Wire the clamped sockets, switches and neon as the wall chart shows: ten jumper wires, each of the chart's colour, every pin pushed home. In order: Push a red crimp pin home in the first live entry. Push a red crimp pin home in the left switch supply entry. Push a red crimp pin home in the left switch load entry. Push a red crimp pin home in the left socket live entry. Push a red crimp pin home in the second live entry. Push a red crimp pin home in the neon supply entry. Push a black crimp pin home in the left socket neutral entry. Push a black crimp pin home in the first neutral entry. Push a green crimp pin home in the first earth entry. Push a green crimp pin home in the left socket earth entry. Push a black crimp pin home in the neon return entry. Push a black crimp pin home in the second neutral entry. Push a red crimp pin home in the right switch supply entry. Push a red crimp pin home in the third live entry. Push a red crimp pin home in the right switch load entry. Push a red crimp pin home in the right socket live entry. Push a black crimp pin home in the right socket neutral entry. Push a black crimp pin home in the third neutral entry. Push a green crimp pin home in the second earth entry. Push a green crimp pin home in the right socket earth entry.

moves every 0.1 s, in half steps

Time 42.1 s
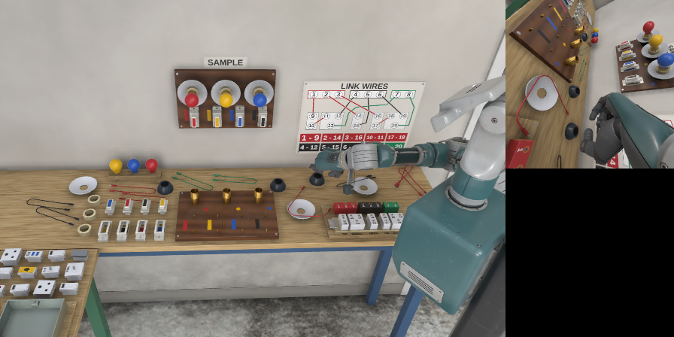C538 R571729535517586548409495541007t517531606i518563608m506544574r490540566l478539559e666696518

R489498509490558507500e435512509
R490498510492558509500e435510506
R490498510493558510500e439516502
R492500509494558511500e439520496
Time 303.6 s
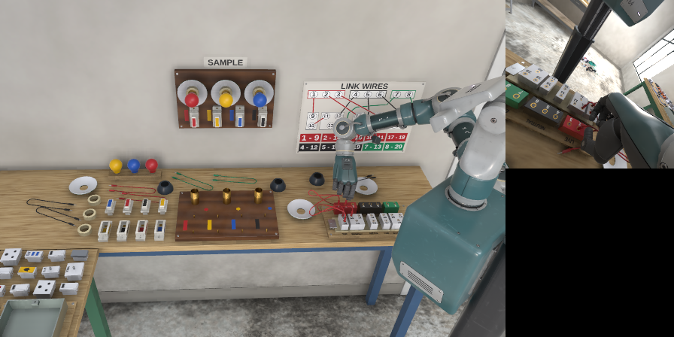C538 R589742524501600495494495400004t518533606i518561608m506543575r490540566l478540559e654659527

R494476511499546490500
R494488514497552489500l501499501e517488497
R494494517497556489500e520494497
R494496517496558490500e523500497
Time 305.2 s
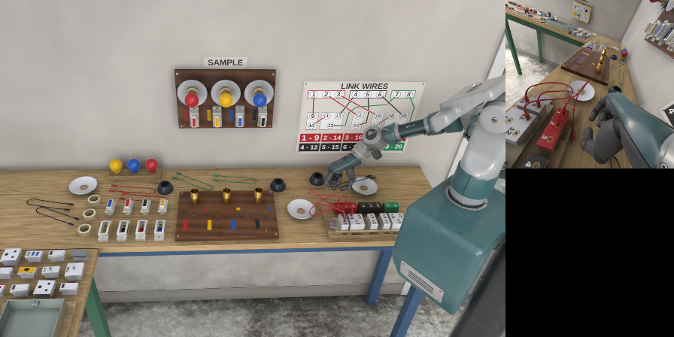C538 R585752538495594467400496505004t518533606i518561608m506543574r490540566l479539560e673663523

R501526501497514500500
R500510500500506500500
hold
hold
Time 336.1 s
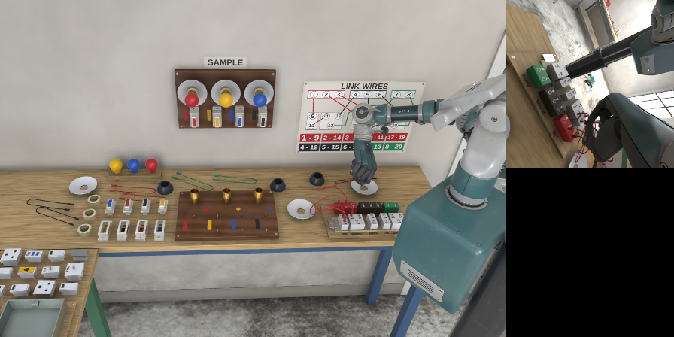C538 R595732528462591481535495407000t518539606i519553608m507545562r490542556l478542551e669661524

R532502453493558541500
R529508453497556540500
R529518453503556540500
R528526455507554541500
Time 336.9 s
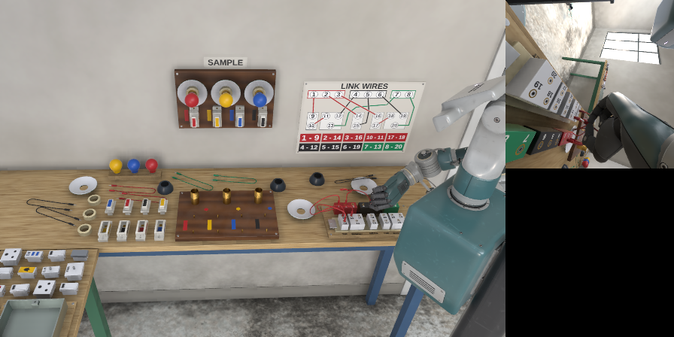C538 R605741513423557528465500406000t518539606i519553608m507545562r490542556l478542551e710665498

R507518490503510506500
hold
R499500499
hold
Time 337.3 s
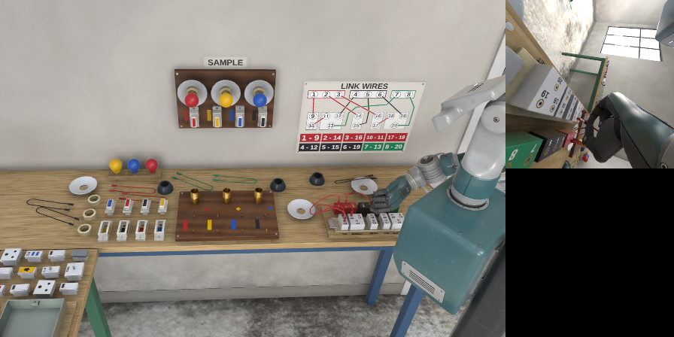C538 R606742513423556531462500407000t518539606i519553608m507545562r490542556l478542551e711665497

hold
hold
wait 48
R501500496506500508500
R504502493509500517500
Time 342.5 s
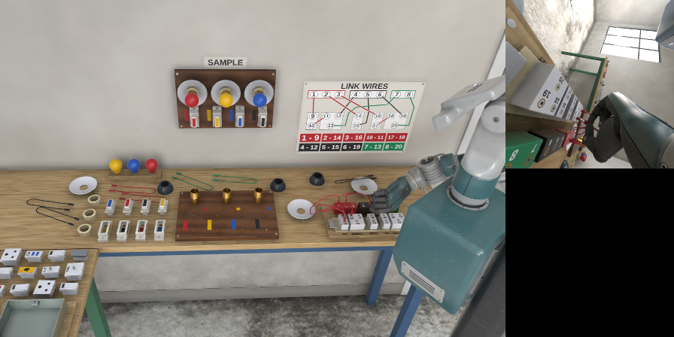C538 R606742512421552532462500407000t518539606i519553608m507545562r490542556l478542551e711665497

R507506493511500523500
R508508494514500528500
R508510494516500530500
R508510494517498528500
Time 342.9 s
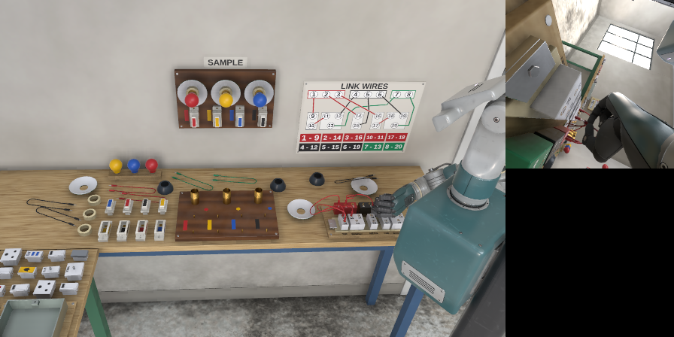C538 R607743512413532536462501407000t518539606i519553608m507545562r490542556l478542551e711665497

R506510494516498524500
R503510497510500518500
R503512497506500511500
R501510496504500507500
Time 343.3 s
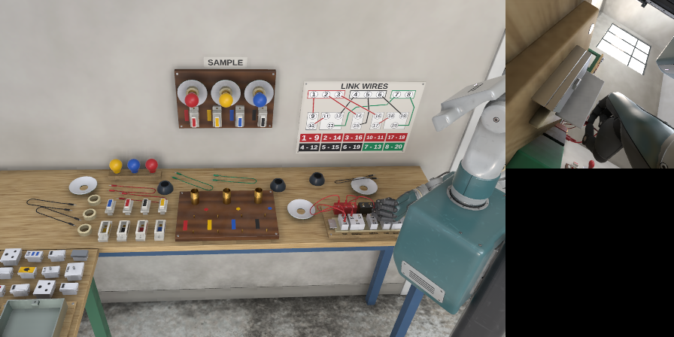C538 R608745512409519538462503407000t518539606i519553608m507545562r490542556l478542551e708667500

hold
R500500497
hold
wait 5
R497502497
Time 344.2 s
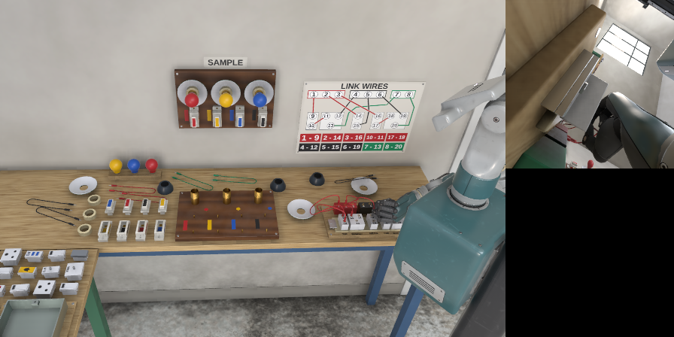C538 R608746512409518538462503407000t518539606i519553608m507545562r490542556l478542551e707668501

R497504497
R499508499
R500510497
hold
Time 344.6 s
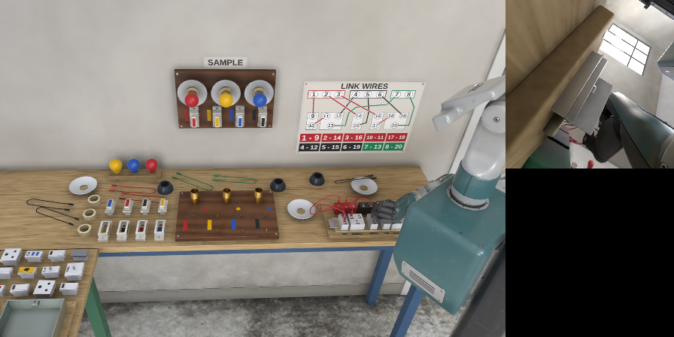C538 R608747511409518538462503407000t517539606i519553608m507545562r490542556l478542551e706669502

hold
hold
hold
R501500499497500500500
R500496497494500503500
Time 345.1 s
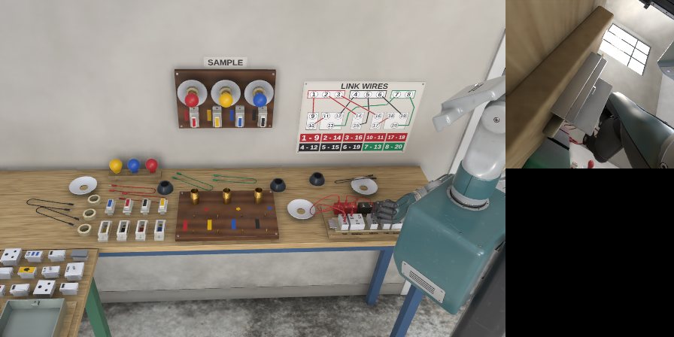C538 R608747511409519538462502407000t517539606i519553608m507545562r490542556l478542551e706669502

R497496497494500503500
R493498496
R494502497
R497506497
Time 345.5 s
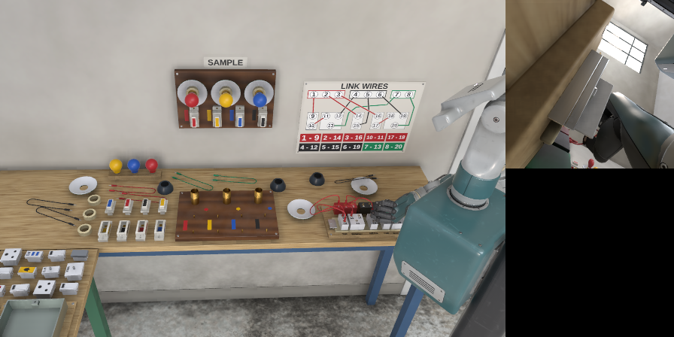C538 R607747511409518537462499407000t518539606i519553608m507545562r490542556l478542551e706669503

hold
hold
hold
R500504497
R500506497
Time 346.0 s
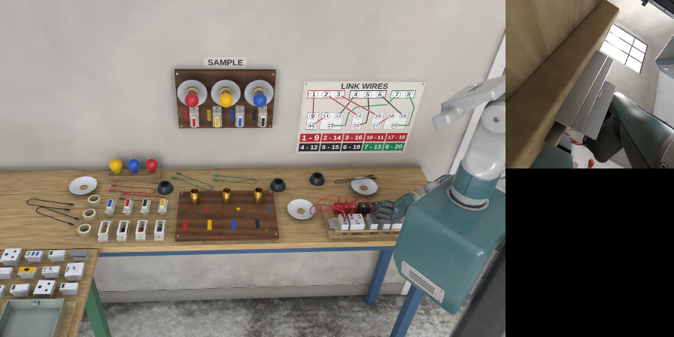C538 R607747511409518537462499407000t517539606i519553608m507545562r490542556l478542551e705669503

hold
R501504499
hold
hold
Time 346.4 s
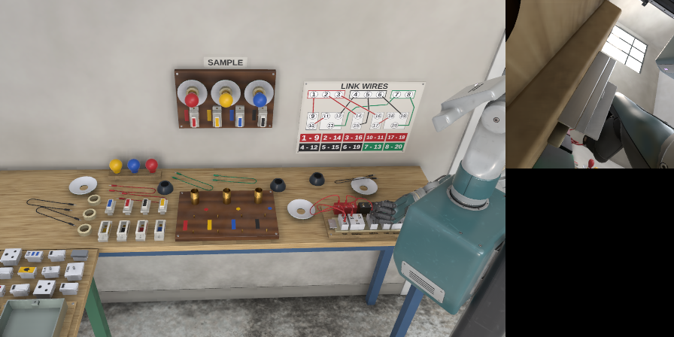C538 R607748511409518537462499407000t517540606i519553608m507545562r490542556l478542551e705670503

hold
R500504497
R500506497
R500508497
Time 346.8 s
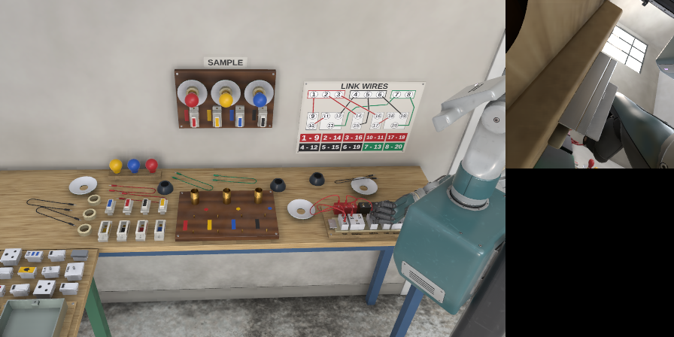C538 R607748511409518537462499407000t517540606i519553608m507545562r490542556l478542551e705670503

hold
R501506499500500500500
hold
hold
R500502497
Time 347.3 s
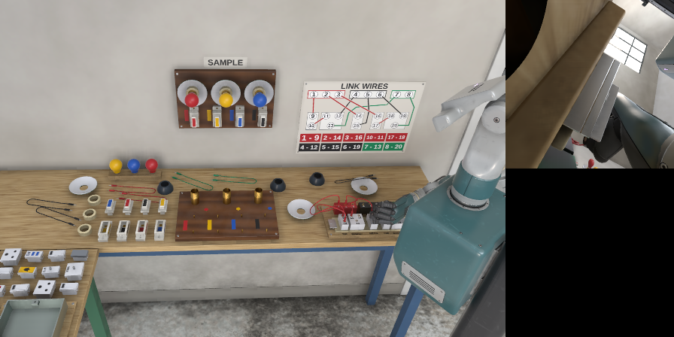C538 R607748511409518537462499407000t517540606i519553608m507545562r490542556l478542551e705670503

R500498497
R500496497
hold
hold
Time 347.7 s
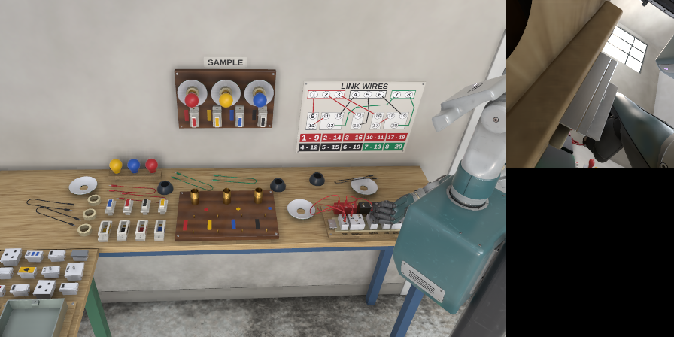C538 R607748511409518537462499407000t517539606i519553608m507545562r490542556l478542551e705670503

R500502497
R500506497
R500508497
hold
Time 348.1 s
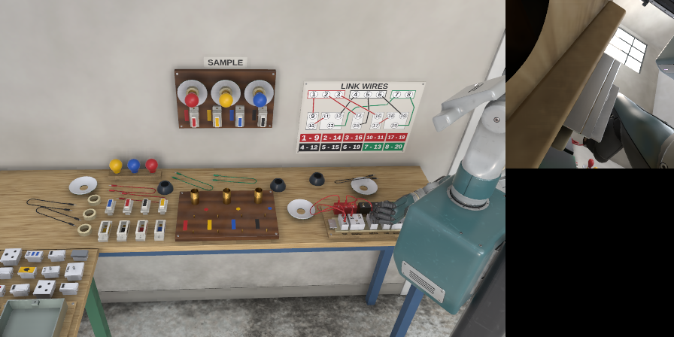C538 R607748511409518537462499407000t517540606i519553608m507545562r490542556l478542551e704670504

R501506499499500499500
hold
hold
R501504499
R501502499500500497500t504520486i505481484m500499503r500500502l500499501
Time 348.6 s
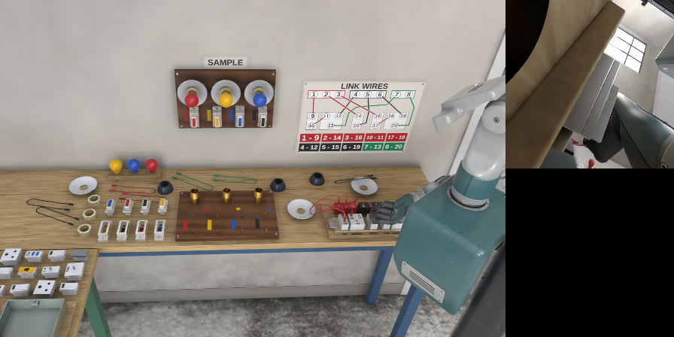C538 R607748511409518537462499407000t517540606i519553608m507545562r490542556l478542551e705670504

R501498499496500487500t502507495i502494494m500498507r500499503l501499503
R501496499490500476500t501497500i500505499r500498508l501498507
R501492499484500465500t501496501i499506500m499500506r500499505l501499504
R500488497478500456500t500495501i498506500m499500506
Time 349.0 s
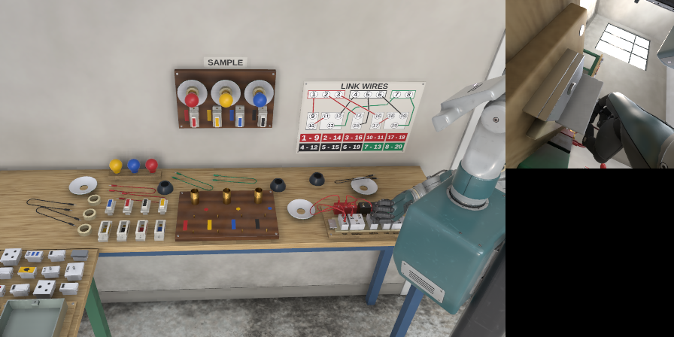C538 R607748511413535534463498407000t518538606i519557607m507543570r490541563l479540556e708667501

R499486499478500453500t500497501i499503500r500500502l500500502
R497488500478500453500t500499500i499500500r500499503
R496490501477498452500i500499500r500500502
R496492501477498449500r500500502l500500501
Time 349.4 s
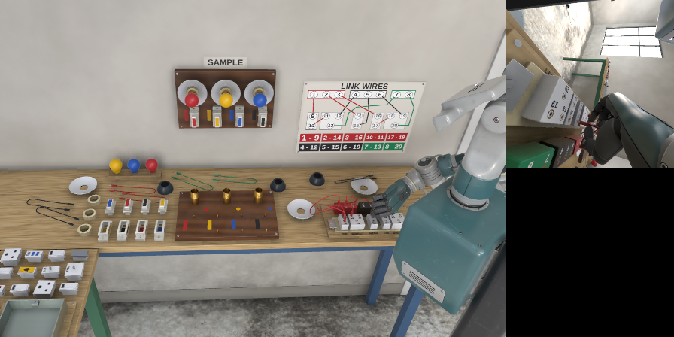C538 R607747511430566526463496407002t518535606i518559608m506543574r490540565l479540558e709665499

R496494499476498445500i500499500
R496494499474500441500
R497494500473500437500l500499501
R497496503474500438500
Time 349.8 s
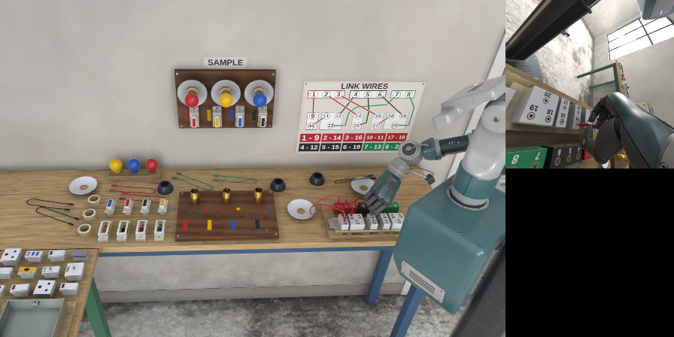C538 R608747511464593510463495407001t518535606i518559608m506543574r490540566l478539559e700666508

R496498501476498445500e428494556
R497498497480498458500
R499498496487500470500
R501500496493500482500
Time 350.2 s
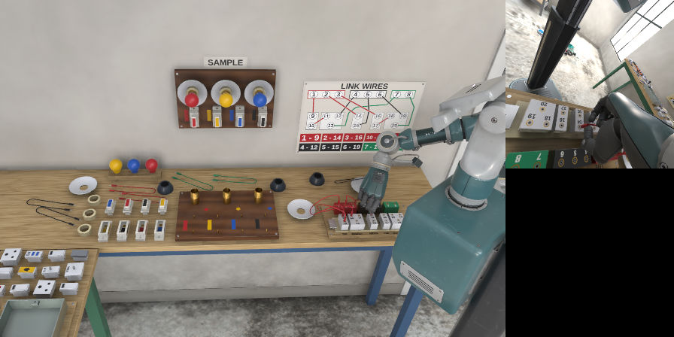C538 R608747511495600496462495408001t518535606i518559608m506543574r490540566l478539560e688665517

R500500497
hold
hold
hold
R499502496t500503500i501497500
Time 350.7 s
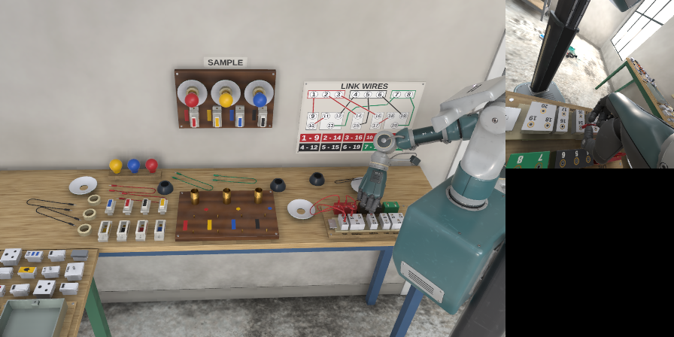C538 R609747511498600495462495408001t518535606i518559608m506543574r490540566l478539560e686665518

R500506494t500504500i501495500
hold
Rt500502500i500495500
Ri500495499
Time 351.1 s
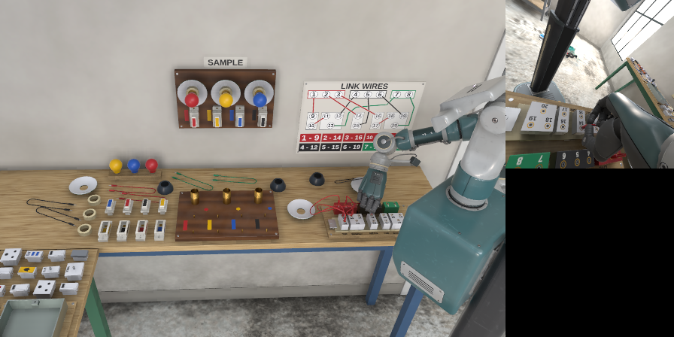C538 R609747511498600495462495408000t518538606i519553608m506543574r490540566l478539560e686665518

Rt499503500i500495499
R500504497t500504500i501495499
R500508497t500505500i500499500
R500516497t501510494i502490494m500500499r500500498l501501499
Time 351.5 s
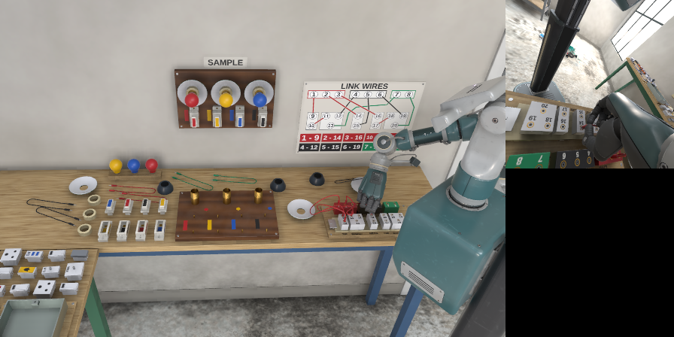C538 R608748511498600495462495408000t518540607i519553608m506543574r490540566l478539560e686665518

R501526499t503520486i504481485m500500497r500500497l501500497
R503534497t504526479i506475478l501500497
R503538497i506475480m500500497r500500497l501500497
R501530499m500500497r500500497l501500497
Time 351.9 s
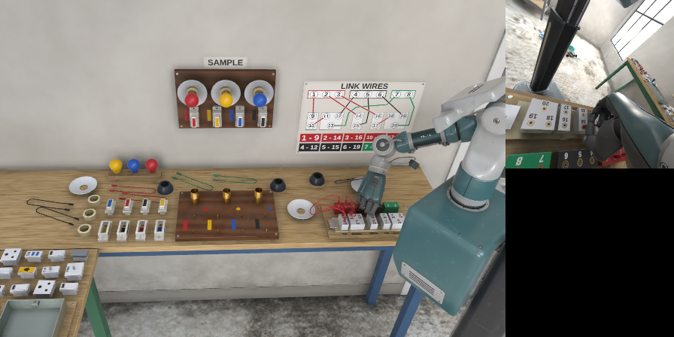C538 R608750511498600495462495408000t518541604i519553605m506543570r491540563l479539556e685666518

Rt504524483i506476483m500500497
Rm500500497r500500497l500500498
Rm500500497l500500498
Rm500500497r499500497
R504530499m500500497l500501498
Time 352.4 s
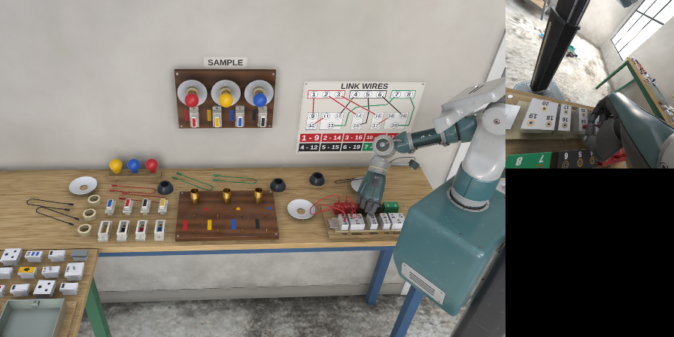C538 R608750511498600495462495408000t518541603i519553605m506544565r490540559l479539553e684666518

Rr500501498
R504532499m500501498
Rl500501499
Rm500501499r499501499
hold
R501528499r499501499l500501500
R503516497r500502499
R503502497
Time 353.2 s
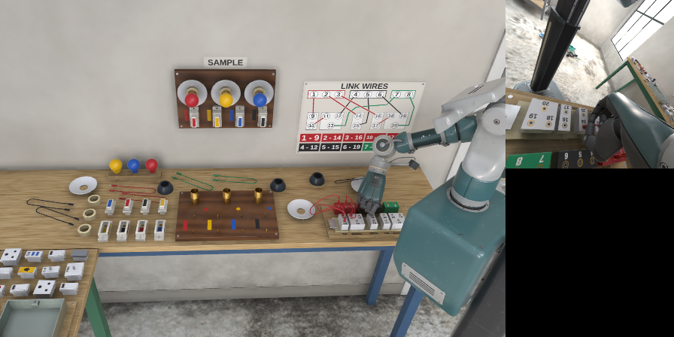C538 R608750511498600495462495408000t518541604i519552605m506545563r490542556l478542551e685666518

R501496499
R501492499i506476481
Rt504525480i506476480
hold
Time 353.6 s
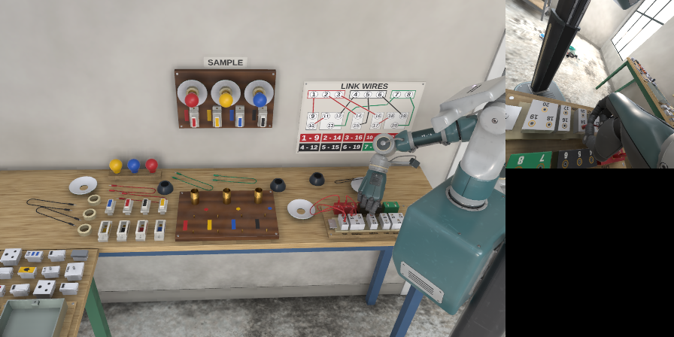C538 R609749511498600495462495408000t518541606i519552607m506545563r490543556l478542551e686666518

Ri506475479
hold
Ri506476479
Rt503519486i504482486m500500502r500499502l500500501
Rt501505495i501496495m500499503r500499504l501498505
Rt500494500i499508500m500498508r500497507
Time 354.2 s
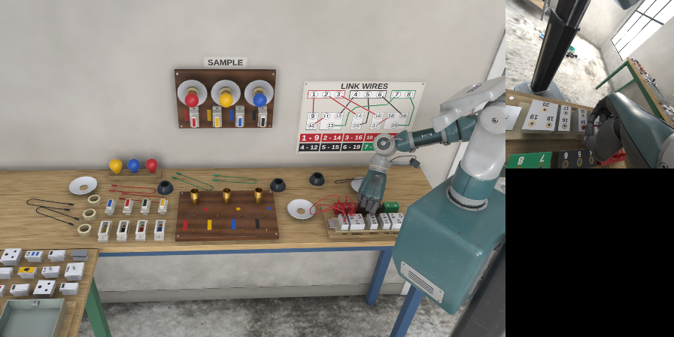C538 R609749511498600495462495408000t518540606i519553607m506544565r490542559l479540554e686666518

Rt500492500i499509500m500499509r500498507l501498506
Rt500491501i499509501r500499505l500499504
Rt499496501i499504501m500501504r500500502
Ri500501500m500501503r500500502l500500501
